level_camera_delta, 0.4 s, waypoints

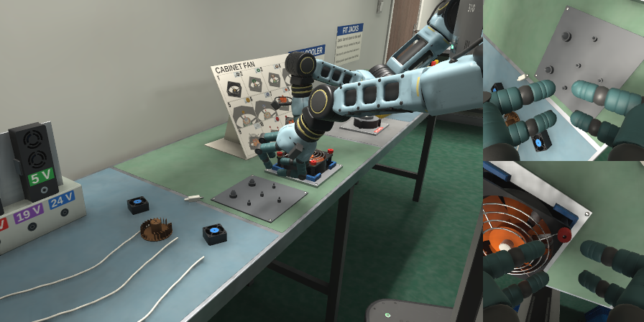R 189 394 1090, 12 99 -1, 9 0 100, 31, tips 19 -24 111, 19 23 110, -19 23 110, -19 -23 110. L 71 362 812, -45 79 42, 85 52 -5, 14, tips 19 15 108, 19 -15 109, -19 -15 109, -19 15 109. Base. Camera 462, 0 39 92, 100 0 0

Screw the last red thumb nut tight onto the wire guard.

R501437506484501536505t500498500i500503500m500503500r500497500 L500500500500500500499t500500500i500500501m500500500r500500500 B500500500
